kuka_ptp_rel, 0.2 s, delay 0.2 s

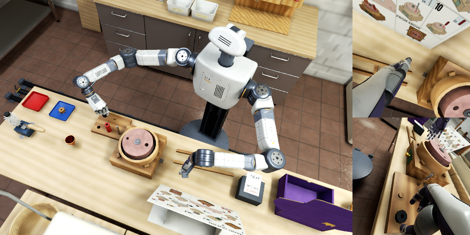R joints 52 67 -40 63 108 -96 -89, 503 -507 927, 0 0 -100, 14 99 0, 32, tips 15 15 125, 15 79 126, 7 44 74, -10 40 66, -22 39 59. L joints 81 37 -71 95 103 -84 137, 533 35 1038, -16 -89 -42, -8 -41 91, 29, tips 56 -104 74, 27 -144 97, 5 -153 102, -18 -145 97, -39 -123 85. Torso joints 674. Base. Camera 937 243 2134, -46 -26 -85, -55 83 4

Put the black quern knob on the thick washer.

R: PTP_REL {A1 -0.56, A2 -1.64, A3 -0.54, A4 -2.25, A5 -1.05, A6 -0.78, A7 -4.73}
R: GRIP(31.6)
L: PTP_REL {A1 0.00, A2 -0.04, A3 -0.01, A4 -0.07, A5 0.00, A6 -0.01, A7 -0.04}
L: GRIP(29.0)
